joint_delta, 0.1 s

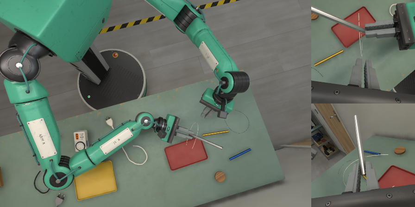R joints 53 46 -77 112 -15 -51 -82, 683 -154 978, 95 22 -24, 17 -96 -22, 11. L joints 64 4 -44 69 -113 95 -40, 693 -60 1036, -3 -47 -88, -100 0 3, 6. Torso joints 680. Camera 566 -243 1824, -9 16 -98, 87 49 0

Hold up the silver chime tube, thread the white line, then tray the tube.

R588521466449672591418489 L498518519521505524497502
